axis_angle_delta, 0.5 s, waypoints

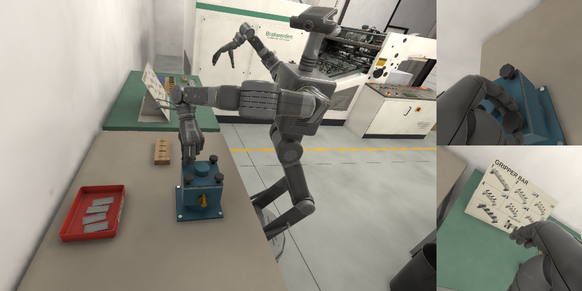R 333 -386 365, 0 0 -100, 100 0 0, 96, tips 15 -12 123, 21 106 124, 4 106 125, -13 107 122, -28 104 102. L 443 339 181, 0 1 -100, 44 -90 -1, 28, tips 15 -23 124, 24 -67 126, 7 -67 126, -10 -40 66, -21 -39 59. Base. Camera 374 945 641, -5 -84 -54, -99 -2 13

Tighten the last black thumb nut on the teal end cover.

right position: -0.1 0.1 0.0
left position: 0.0 -0.1 0.0; rotation: -0.02 0.01 -1.00 6.5; gripper: 1.0; thumb: 0.1 -1.8 -0.4; index: -0.1 0.8 -0.2; middle: -0.1 0.7 -0.3; ring: 0.0 0.0 -0.5; little: 0.1 -0.1 -0.3
base: 0.0 0.0 0.0
